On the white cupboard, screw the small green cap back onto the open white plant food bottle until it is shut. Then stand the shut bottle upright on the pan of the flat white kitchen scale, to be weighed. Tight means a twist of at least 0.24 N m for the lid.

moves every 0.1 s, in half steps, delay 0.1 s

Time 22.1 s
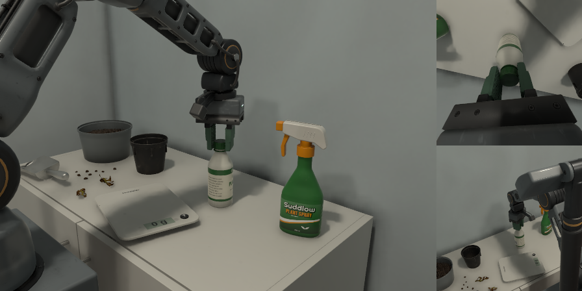C518 R506569459501600502405500532030e453484403

R498544499497534503500
R498544499496522502500
hold
hold
R498522499
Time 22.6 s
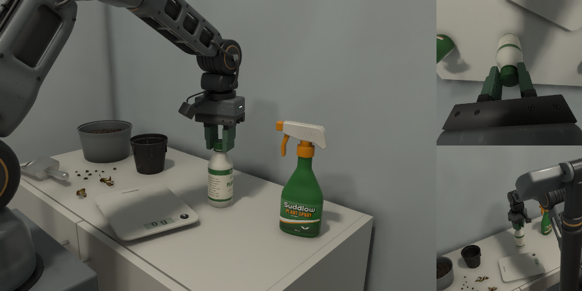C518 R505570458501600502412500548030e453484403

R498500499
R497484497
R495470496499498502500
R483454496500488500500
R464448490500478500500
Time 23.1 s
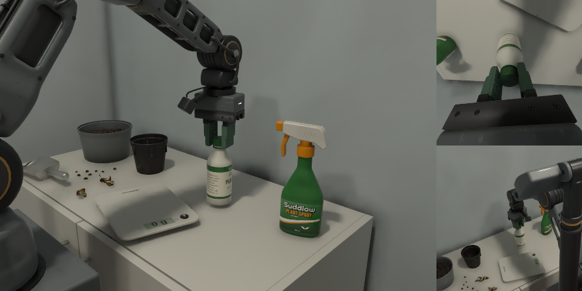C518 R505565458500600500412500548029e451482401

R436452485500470500500
R416468479500464500500
R404482477500462500500
R402492477499462502500
R402500477499462502500
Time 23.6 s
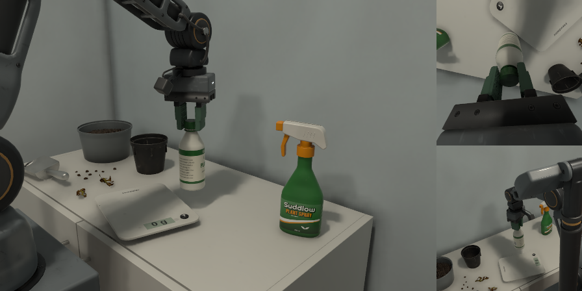C518 R485557453501600500402501519029e437473390

R406508478499464502500
R420520480499466502500
R442530485500470500500
R468534491502480501500
R487528497500490503500
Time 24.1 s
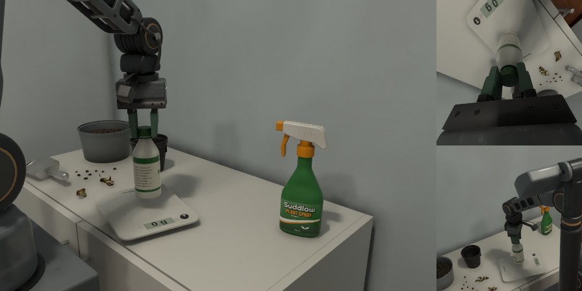C518 R465560448501600500400501490029e430471383

R497518500
R500510500
R500502500501500498500
hold
hold
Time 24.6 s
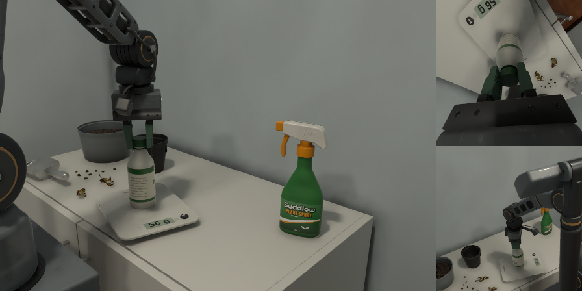C518 R463565448500600500401500486029e430471384

R500500500
R500500500500500500536
hold
R500500500
hold
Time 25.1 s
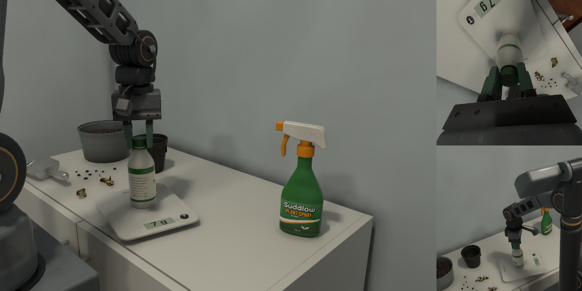C518 R463565448500600500401500485033e430471384

hold
hold
hold
hold
R500498500
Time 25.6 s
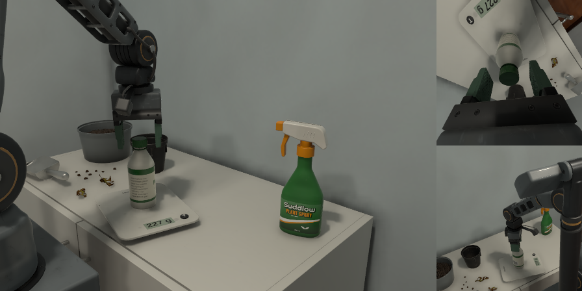C518 R463565448500600500401500485065e430471384

R500488500
R500474500
R501454498
R500436497501500498500
R500428497511500493500
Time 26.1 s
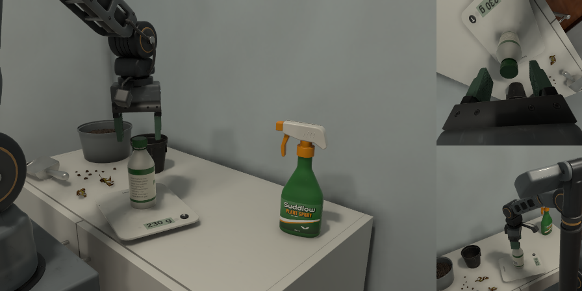C518 R463559448500600500401500485065e429470382

R497428497523500488500
R497440495533500483500
R496452492537500481500
R493460486533500483500
R491466482527500486500
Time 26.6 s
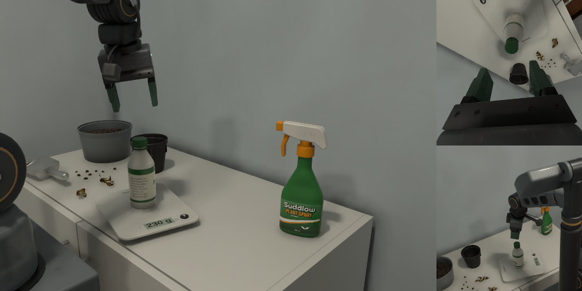C518 R463543447512597522402515487065e420469364

R491474482518500491500
R492484485508500496500
R495492490
hold
hold
